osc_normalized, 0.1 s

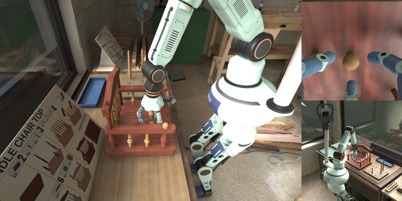R 408 149 89, 0 0 -100, 50 87 0, 57, tips 0 -38 147, 31 18 147, -31 18 147. Base. Camera 439 707 633, -3 -79 -61, -100 3 1

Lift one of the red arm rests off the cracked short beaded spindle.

[0.004, -0.026, 0.108, 0.000, -0.003, -0.180, -0.41, 0.000, 0.000, 0.000, 0.000, 0.000, 0.000, 0.000, 0.000, 0.000, 0.000, 0.000, 0.000]
